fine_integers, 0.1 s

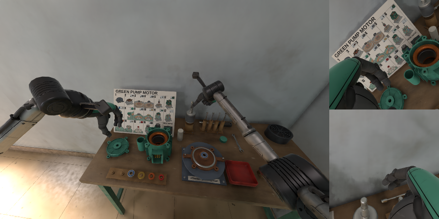R 711 -114 250, 32 38 -87, 77 -64 0, 84, tips 15 -3 125, 23 97 125, 6 96 125, -10 40 66, -21 39 60. L 402 231 318, 1 0 -100, -99 14 -1, 36, tips 15 -21 125, 24 -72 125, 7 -72 125, -10 -40 66, -21 -40 59. Base. Camera 112 10 633, 80 9 -59, 11 -99 -1
71098,-11448,25005,-25742,-11966,-6845,8389,1527,-270,12466,2341,9653,12502,640,9584,12541,-997,4015,6608,-2114,3906,5982,40245,23126,31832,-20546,23676,-183,3602,1487,-2079,12476,2429,-7167,12522,663,-7195,12495,-976,-3994,6577,-2106,-3956,5923,0,0,0

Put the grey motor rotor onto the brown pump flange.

71643,-10675,21371,-25748,-11817,-6897,8341,1450,-227,12400,2336,9656,12500,637,9599,12542,-1001,4006,6643,-2089,3908,5994,40254,23139,31821,-20547,23676,-182,3625,1489,-2066,12477,2427,-7170,12520,666,-7199,12496,-982,-3991,6536,-2082,-3958,5931,23,3,3
